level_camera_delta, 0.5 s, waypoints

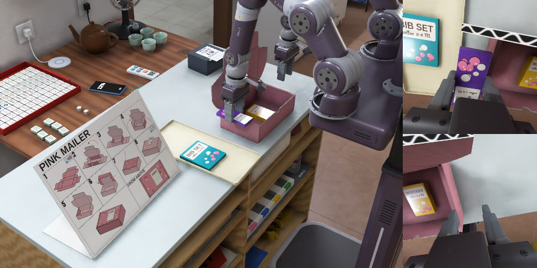R 306 953 1614, -1 100 1, 61 0 79, 44. L 105 961 1368, -1 100 0, 61 1 79, 49. Base. Camera 1074, 0 61 79, 100 1 0

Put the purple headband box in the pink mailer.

R500500500 L557502583501500499497 B500500500
